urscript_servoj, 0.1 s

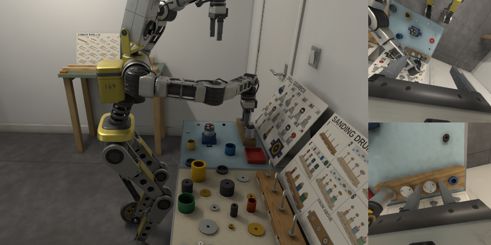R joints 84 18 -88 63 85 -88 55, 557 -108 53, 0 0 -100, 19 98 0, 45. L joints 151 -17 -139 38 -8 110 -139, 401 -47 452, 0 0 -100, 0 100 0, 110. Torso joints 372. Base. Camera 83 -1243 613, 13 89 -43, 99 -15 0
servoj([1.4626, 0.3143, -1.5301, 1.0912, 1.4751, -1.5291, 0.9639]) # right
rq_move(151) # right
servoj([2.6360, -0.2931, -2.4205, 0.6552, -0.1385, 1.9169, -2.4289]) # left
rq_move(0) # left
set_torso([0.372])
set_base([0.000, 0.000, 0.0000])

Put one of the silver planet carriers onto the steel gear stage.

servoj([1.4590, 0.3141, -1.5308, 1.0906, 1.4727, -1.5255, 0.9635]) # right
set_base([0.000, 0.000, 0.0001])
